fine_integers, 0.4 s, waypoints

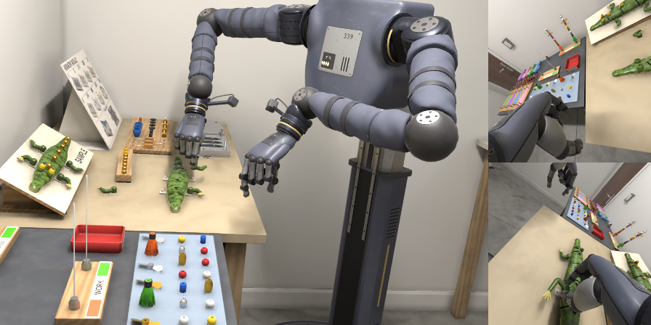R 377 -247 54, 0 0 -100, 67 74 0, 4, tips 15 33 124, 16 59 126, 6 45 63, -10 42 56, -22 41 51. L 420 100 103, 0 0 -100, -100 0 0, 34, tips 15 -13 124, 15 -80 125, 6 -43 74, -10 -41 66, -21 -39 60. Base. Camera 1177 1019 527, -58 -76 -29, -80 59 9
37673,-24680,5419,-11353,-29271,-27,355,1518,3336,12414,1568,5863,12562,634,4518,6318,-1019,4191,5623,-2154,4115,5096,42030,9978,10318,22232,-22182,-23,3398,1526,-1272,12415,1510,-8020,12548,632,-4318,7392,-984,-4059,6618,-2109,-3905,5952,0,0,0

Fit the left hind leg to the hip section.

37631,-24784,2969,-11236,-29307,-34,0,1607,4203,12213,1691,5011,12338,630,4514,6301,-1042,4215,5605,-2101,4088,5164,42043,9961,10316,22232,-22182,-26,3396,1496,-1247,12414,1466,-8040,12540,633,-4369,7340,-986,-4057,6567,-2154,-3868,5904,0,-1,-1
